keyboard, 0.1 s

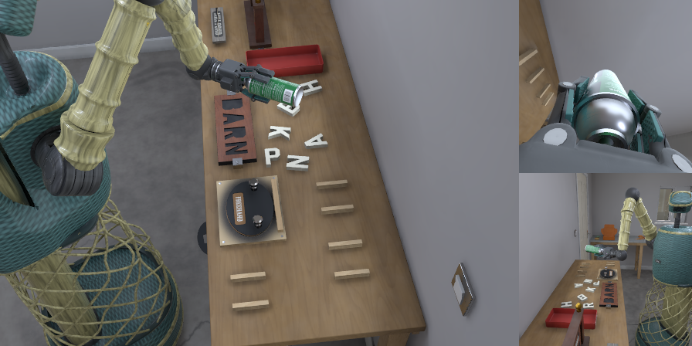R -27 1148 1295, 89 1 -45, 1 -100 0, 64. Camera 1470, -3 77 64, 100 4 0

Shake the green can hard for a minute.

> a35 w18 x10
